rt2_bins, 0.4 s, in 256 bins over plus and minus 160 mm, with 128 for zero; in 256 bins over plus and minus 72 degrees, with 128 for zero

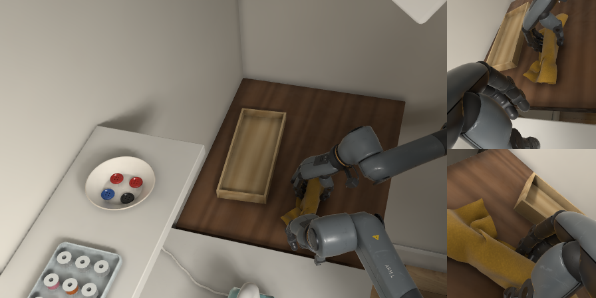R 487 -90 17, 2 0 -100, 100 0 2, 35, tips 17 21 123, 26 73 125, 6 73 125, -15 71 121. L 437 149 120, 0 0 -100, -62 79 0, 34, tips 17 -21 124, 26 -72 125, 6 -72 124, -15 -72 121. Base. Camera 289 951 1275, 27 -65 -71, -95 -31 -8

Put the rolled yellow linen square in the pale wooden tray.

0 128 128 137 128 128 128 201 128 128 128 128 128 128 128 128 128 128 128 128 128 128 128 128 128 128 164 128 128 128 128 128 128 128 128 128 128 128 128 128 128 128
